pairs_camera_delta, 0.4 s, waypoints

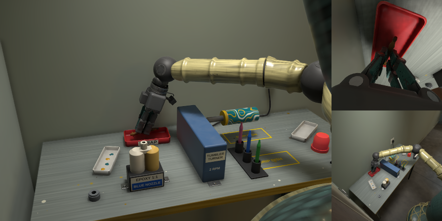R -81 63 1181, -36 87 34, 17 41 -89, 10. Camera 613, -1 -90 -43

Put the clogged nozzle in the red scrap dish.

position x=+0 y=+14 z=+7 rotation rx=+0.5 ry=-0.2 rz=+0.2 grip=-2
